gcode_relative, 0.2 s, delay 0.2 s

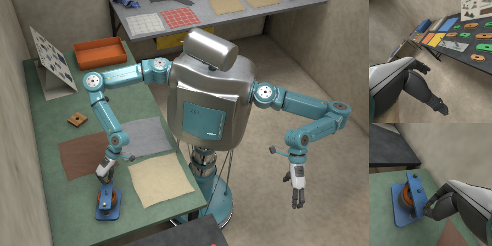R 471 -344 121, 1 0 -100, 87 -49 0, 2, tips 14 34 124, 16 57 126, 6 45 63. L 400 430 332, 0 0 -100, -88 -47 0, 96, tips 15 12 123, 21 -106 124, 4 -106 125. Base. Camera 1245 239 1512, -65 -19 -73, -32 95 3

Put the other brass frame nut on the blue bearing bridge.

T1 G91 G1 X-0.2 Y0.0 Z-0.5 A0.0 B0.0 C0.0 S0.2
T1 M100 (thumb) -1.1 -13.4 3.7
T1 M100 (index) -2.1 14.0 4.1
T1 M100 (middle) 0.0 0.0 1.7
